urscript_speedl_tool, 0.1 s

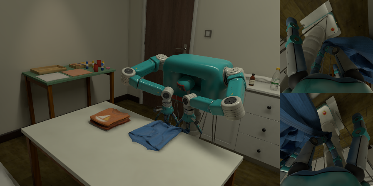R 203 675 1362, 7 99 12, 44 -14 89, 1, tips 0 -6 124, 77 0 121, 0 8 124, -76 0 121. L 326 677 1262, 7 99 12, -44 14 -89, 0, tips 0 -1 123, 83 0 119, 0 -9 127, -76 0 122. Base. Camera 655, 1 33 94, 100 -3 0

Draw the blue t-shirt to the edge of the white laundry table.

speedl(in_tool([0.001, 0.002, 0.006, 0.00, 0.00, 0.00]), a=5) # right
rq_move(209) # right
set_thumb([0.000, -0.092, 0.012]) # right
set_index([0.044, 0.000, -0.028]) # right
set_middle([0.000, 0.110, 0.023]) # right
set_ring([-0.042, 0.000, -0.030]) # right
speedl(in_tool([-0.001, -0.002, 0.004, 0.00, 0.00, 0.00]), a=5) # left
rq_move(212) # left
set_thumb([0.000, 0.100, 0.018]) # left
set_index([0.017, 0.000, -0.011]) # left
set_middle([0.000, -0.124, 0.023]) # left
set_ring([-0.028, 0.000, -0.020]) # left
set_base([0.000, 0.000, 0.00])
